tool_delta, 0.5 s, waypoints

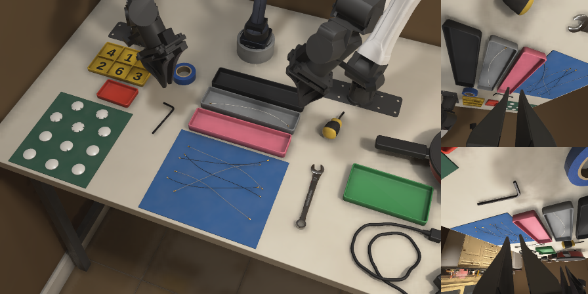R -138 916 864, 40 78 -48, 64 14 76, 16. L 174 891 780, -55 83 1, -15 -9 -98, 16. Camera 1012, -1 81 59, 100 1 0

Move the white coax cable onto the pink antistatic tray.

R457574559452520459500 L510479558542517549500
